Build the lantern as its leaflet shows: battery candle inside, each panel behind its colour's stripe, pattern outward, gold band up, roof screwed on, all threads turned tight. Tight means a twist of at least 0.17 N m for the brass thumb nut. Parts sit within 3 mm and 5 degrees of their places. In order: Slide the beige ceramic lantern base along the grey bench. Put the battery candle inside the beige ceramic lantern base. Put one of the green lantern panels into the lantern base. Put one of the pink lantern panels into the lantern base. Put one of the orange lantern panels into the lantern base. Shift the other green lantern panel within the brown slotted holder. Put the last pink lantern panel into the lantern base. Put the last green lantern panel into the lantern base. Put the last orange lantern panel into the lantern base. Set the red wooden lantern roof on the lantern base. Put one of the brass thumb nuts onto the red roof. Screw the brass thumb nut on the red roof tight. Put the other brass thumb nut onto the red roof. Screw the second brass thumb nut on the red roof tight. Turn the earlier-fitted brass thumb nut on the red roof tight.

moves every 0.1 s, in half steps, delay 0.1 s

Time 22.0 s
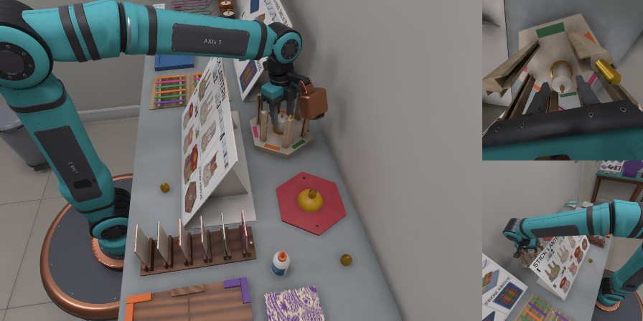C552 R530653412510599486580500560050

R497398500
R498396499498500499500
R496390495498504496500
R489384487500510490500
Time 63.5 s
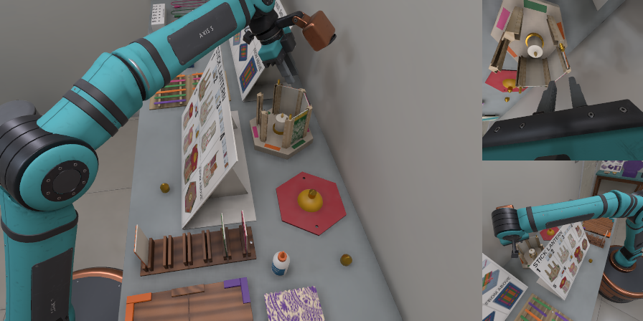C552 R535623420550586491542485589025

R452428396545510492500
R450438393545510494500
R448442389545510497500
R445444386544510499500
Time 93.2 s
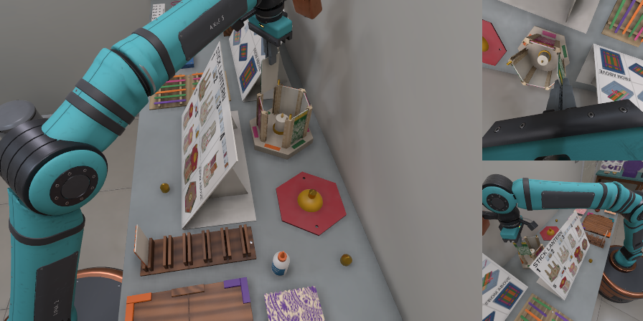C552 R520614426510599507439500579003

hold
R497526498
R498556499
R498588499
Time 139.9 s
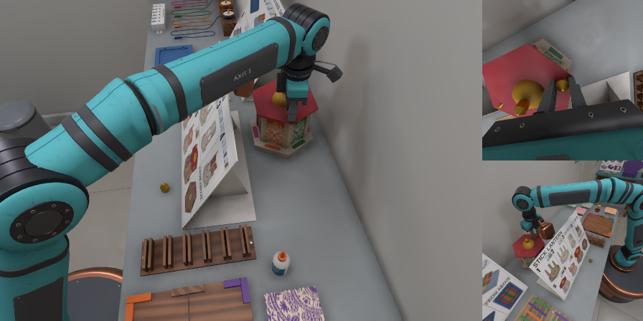C552 R532634394500600500486500401024

R497498499502624499500
R497498499500624500500
R497498500501624499500
R497498500501624498500
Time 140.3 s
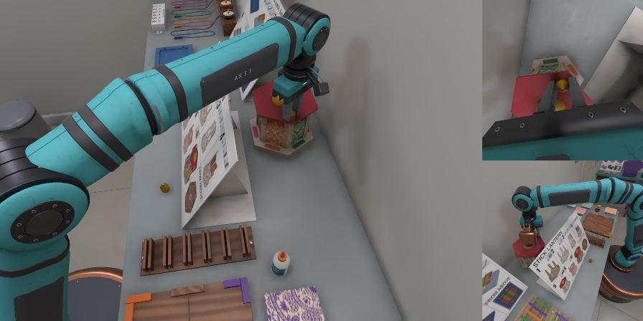C552 R532634394500600500420500440024

R498498499501624498500
R498498499501624498500
R498498500500616498500
R498498500500580498500
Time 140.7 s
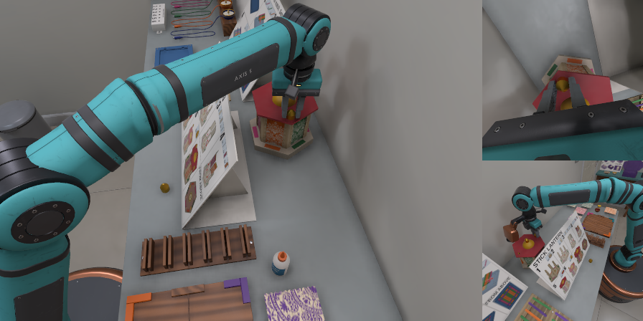C552 R532634393500600500401500514024

hold
R497496499501510497500
hold
hold
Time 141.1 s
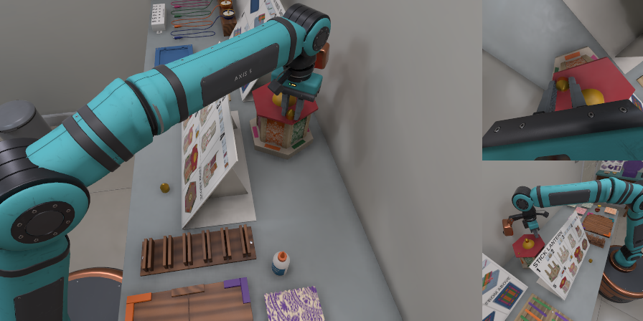C552 R532634394500600500412500547024

R497496499500478500510
R497496499500452500508
R497498499500418500500
R497498499500396500500
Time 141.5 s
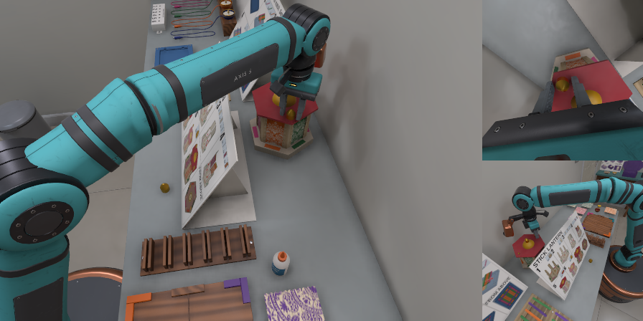C552 R532634394500600500407500537033

R498496499500382500500
R498496498500378500500
R498496500500376500500
R498496499500376500500
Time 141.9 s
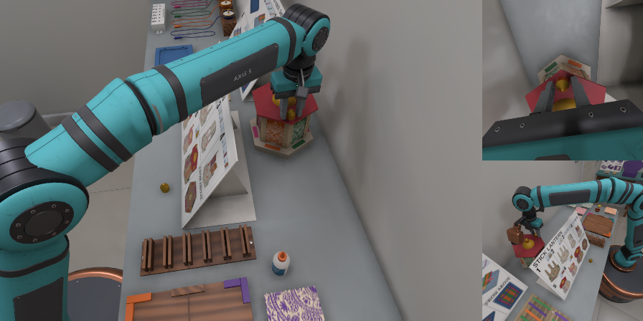C552 R532634394500600500405500469032

R498496499500376500500
R498498499500376500500
R497498500500376500500
R497498499500376500500
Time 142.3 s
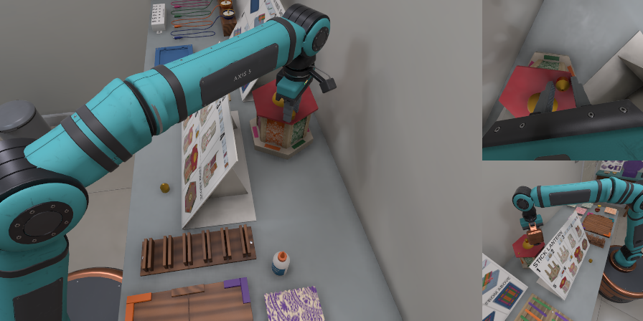C552 R532634394500600500455500411032

R498496499498376501500
R498496498498384500500
R498496500498420500500
R496498499500460500500
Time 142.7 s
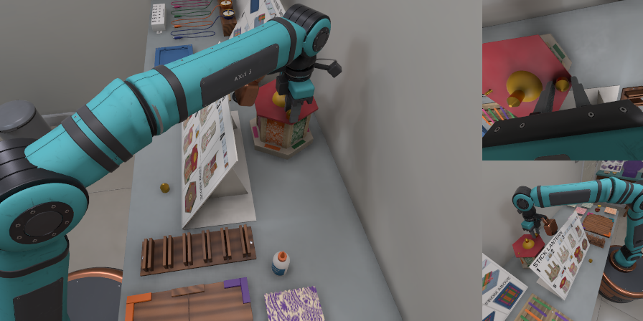C552 R532634393500600500530500405032

hold
hold
R498496499
R498496499500506500484
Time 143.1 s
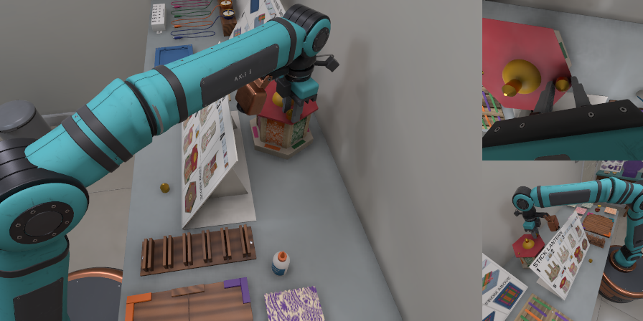C552 R532634393500600500546500411032

R498496499500524500500
R498496499500546500500
R498496499500578500500
R498496499500604500500
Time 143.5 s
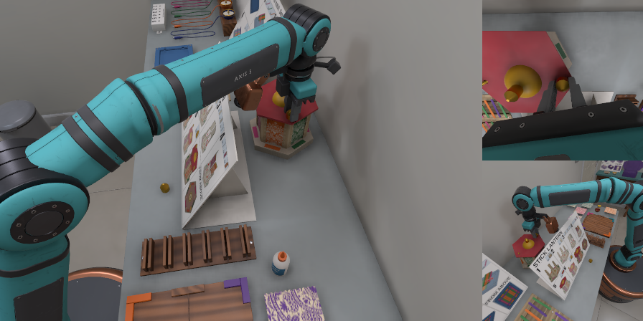C552 R532634394500600500530500404024

R498496500500620500490
R498496500500624498500
R498496498500624498500
R497496499500624500500
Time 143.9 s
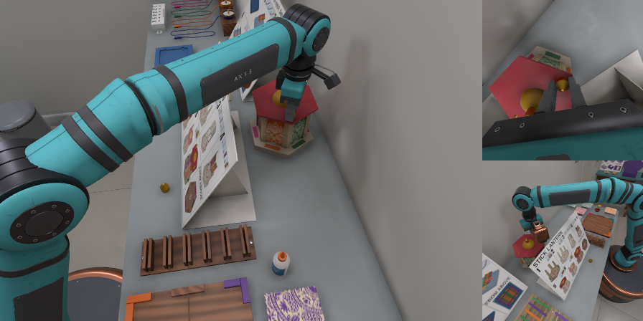C552 R532634394500600500457500410024

R497496499500622500500
R497496500500622500500
R498496499500624500500
R498496499500624500500
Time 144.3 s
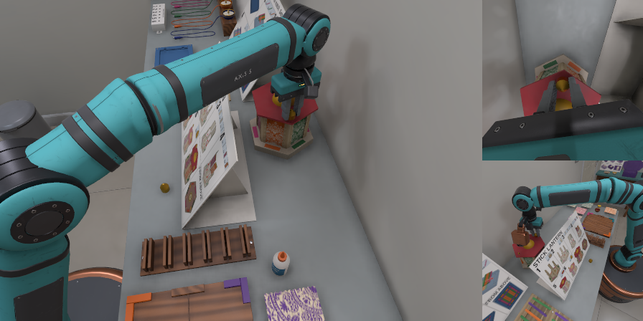C552 R532634394500600500406500465024

R498496499500624500500
R498496500500616498500
R498496498500580498500
R497496499500540500500
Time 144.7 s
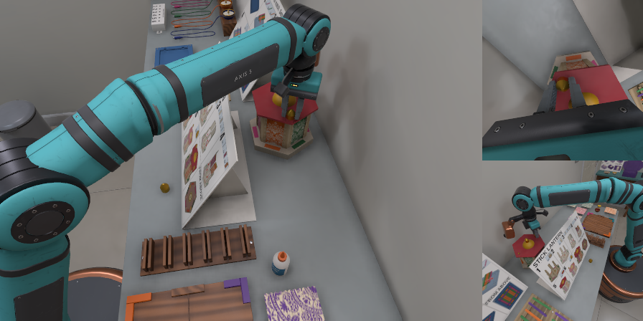C552 R532634394500600500408500539024

hold
hold
hold
R497496499500478500510
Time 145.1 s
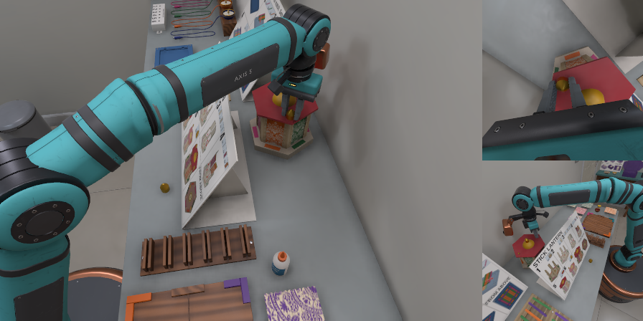C552 R532634394500600500412500548024

R497496499500452500508
R497496499500418500500
R497498499500396500500
R498498499500382500500
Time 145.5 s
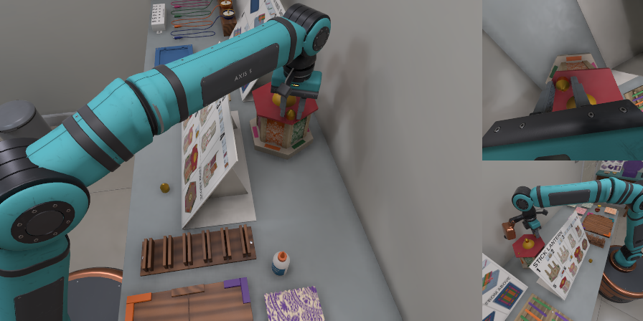C552 R532634394500600500401500516032

R498498498500378500500
R498496500500376500500
R498496499500376500500
R498496499500376500500
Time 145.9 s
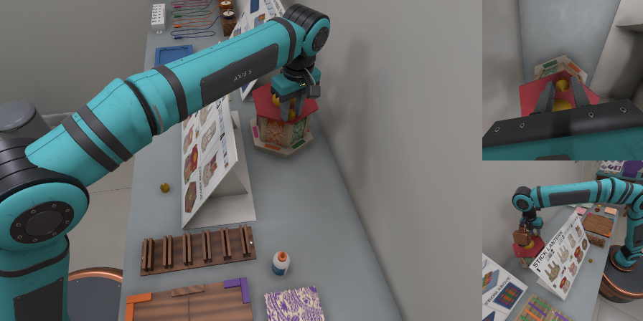C552 R532634394500600500418500443032

R497496497500376500500
R497496500500376500500
R497496499500376500500
R498498501498376501500
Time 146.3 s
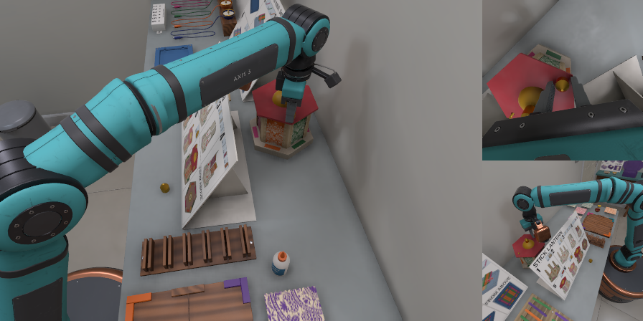C552 R532634394501600500482500402032

R498498498498384500500
R496498500498420500500
R496496499500460500500
hold
